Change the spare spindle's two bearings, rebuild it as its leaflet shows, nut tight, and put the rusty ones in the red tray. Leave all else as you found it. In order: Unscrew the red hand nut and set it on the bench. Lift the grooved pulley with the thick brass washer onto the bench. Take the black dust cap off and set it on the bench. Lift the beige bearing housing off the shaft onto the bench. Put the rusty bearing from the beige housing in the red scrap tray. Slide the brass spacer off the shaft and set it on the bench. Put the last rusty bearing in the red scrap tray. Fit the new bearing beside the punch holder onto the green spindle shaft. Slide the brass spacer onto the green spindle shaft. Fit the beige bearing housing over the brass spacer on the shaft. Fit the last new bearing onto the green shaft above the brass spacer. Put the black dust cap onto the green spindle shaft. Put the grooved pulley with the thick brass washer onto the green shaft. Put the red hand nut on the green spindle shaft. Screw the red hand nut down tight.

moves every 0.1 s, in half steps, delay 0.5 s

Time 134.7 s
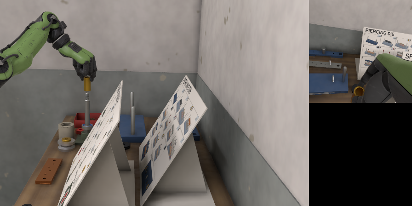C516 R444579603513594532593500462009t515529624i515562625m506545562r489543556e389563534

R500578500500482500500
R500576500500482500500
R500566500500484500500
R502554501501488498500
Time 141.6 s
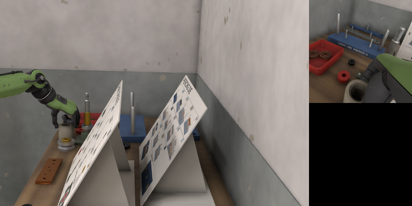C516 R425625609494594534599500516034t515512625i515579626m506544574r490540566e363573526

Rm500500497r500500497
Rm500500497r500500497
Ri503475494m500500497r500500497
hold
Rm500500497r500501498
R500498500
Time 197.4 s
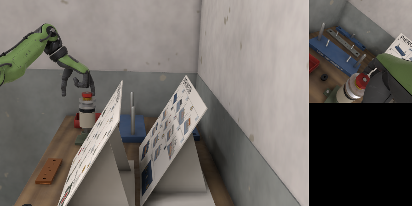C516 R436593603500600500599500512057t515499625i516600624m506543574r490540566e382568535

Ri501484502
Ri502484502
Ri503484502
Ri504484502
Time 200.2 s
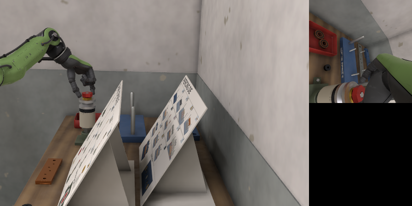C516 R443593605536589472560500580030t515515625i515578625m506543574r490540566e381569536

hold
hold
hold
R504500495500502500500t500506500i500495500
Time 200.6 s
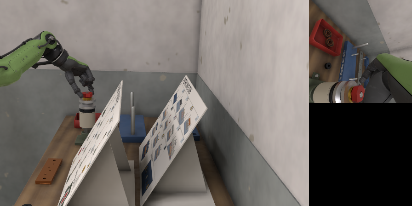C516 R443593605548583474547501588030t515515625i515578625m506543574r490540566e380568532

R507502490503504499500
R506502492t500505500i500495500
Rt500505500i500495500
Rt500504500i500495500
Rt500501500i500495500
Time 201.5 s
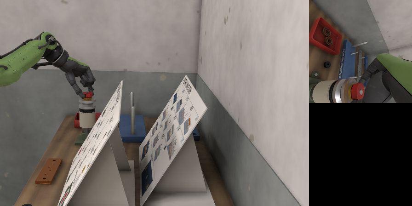C516 R444593604548584474548500588020t515522625i516571625m506543574r490540566e380568530

R504496502509528515500t504535487i505468487m500500497r500500497
R504496502511530514500m500500497r500500497
R504496500511530514500m500500497r500500497
R505496498512530512500i504470488m500500497r500501497
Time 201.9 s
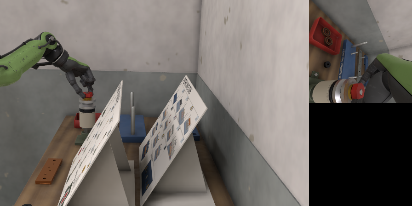C516 R444593604547584474549500587017t515524624i515568625m507543573r490540564e380568530

R505496498512530512500t509536486m500500497r500501497
R504496500512532512500
R503498499512532512500t510536486m500500497r500501498
R503498499513530510500
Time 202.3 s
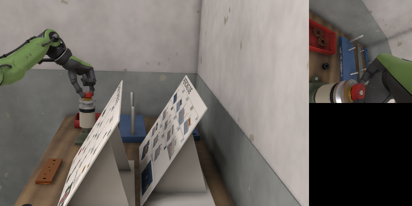C516 R444594604534590472565499576017t512523625i516567625m507543569r490540561e382568534

R503496499513530510500t513536486m500501498r500501499
R503496499513532510500
R503496499514532508500t516536486i499470487m500501499r500501499
R503496499512530508500
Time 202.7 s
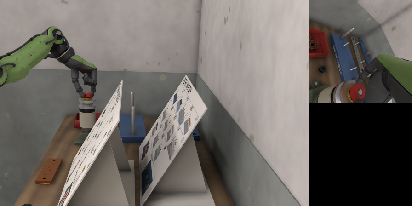C516 R444593604521595475579499561016t510524624i521566625m507543565r490541557e384567537

R503496499506520505500t518536486
Rt519537485i503471488
R500496496502504501500
hold
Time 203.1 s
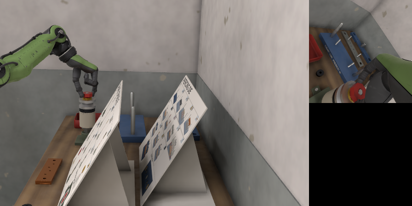C516 R444593604510598482590498543016t508524624i522566625m507544563r490542556e385567539

Rt521537485
hold
hold
Rt512520496i499483495
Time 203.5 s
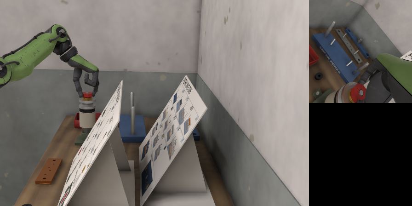C516 R444593604506599485594499533017t508523624i518566625m507545562r490543555e386567540

Rt499500500i500499500
Rt500499500i500501500
R501498498t501498500i501503500
Rt501497500i500503500
Rt503491499i500508500m500499503r500499503
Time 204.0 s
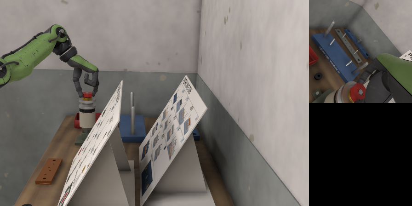C516 R444593604506599486594499533017t509524624i519567625m507545562r490543555e386567539

Rt505485499i498517500m500499507r500498506
Rt505485500i497518500m500498507r500497507
Rt503491501i497510500m500500506r500499506
Rt502497501i498503500m500500505r500500504
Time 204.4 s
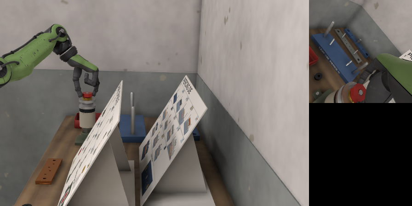C516 R444593604506599486595499532022t508520624i519570625m507545562r490543555e386567539

Rt501500500r500500503
hold
hold
hold
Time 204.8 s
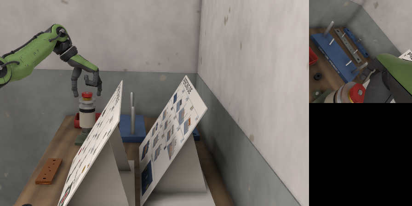C516 R445593604506599486595499532045t513505624i517588626m507543569r490540562e386567540

R500492500m500501501
R500480500500502500500
R500462504500504500500
R499446508500506500500
R498436514500506500500
R499454513
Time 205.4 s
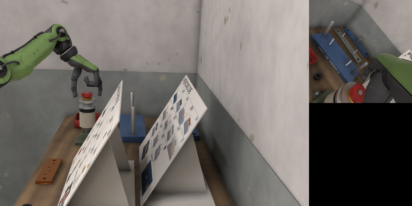C516 R445593604506599486595499532047t515504624i515589626m507543574r490540566e386567540

R499480506
hold
hold
hold
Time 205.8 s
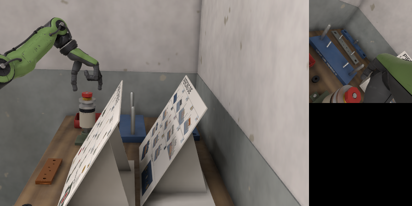C516 R445586605506599486596499529047t515504624i515589626m507544574r490540566e388566542

hold
R500472511499500502500
R498442519
R498424523
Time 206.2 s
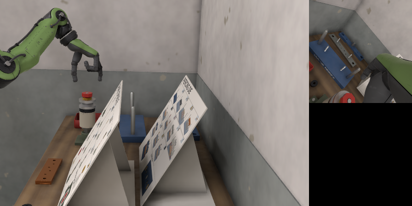C516 R444580606505599486596499528047t515504624i515589626m507544574r490540566e390564545

R497430521
R499446517500498500500
R500464511
R500482504
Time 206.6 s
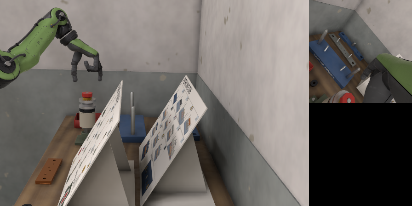C516 R444579607505599485596499528047t515504624i515589626m507544575r490540566e391564547

R499492502500500500500
hold
hold
hold
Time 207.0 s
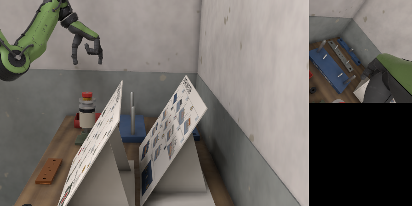C516 R444565611504599486596500528047t515504624i515589626m507544575r490540566e396561556

hold
hold
hold
hold
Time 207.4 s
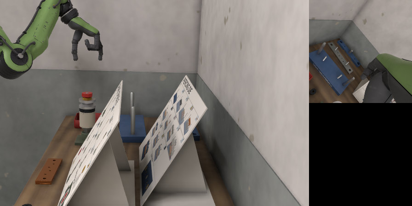C516 R444562612504599486596500529047t515504624i515589626m507544574r490540566e396560558

hold
hold
hold
hold
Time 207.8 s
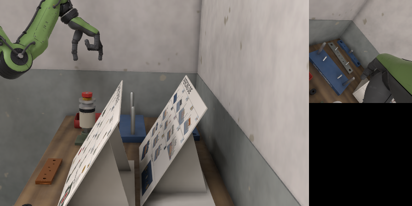C516 R444562612504599486596500529047t515504624i515589626m507544574r490540566e396560558

hold
hold
hold
hold
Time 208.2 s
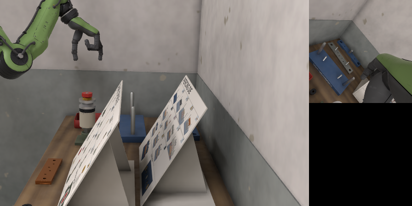C516 R444562612504599486596500529047t515504624i515589626m507544574r490540566e396560558

done
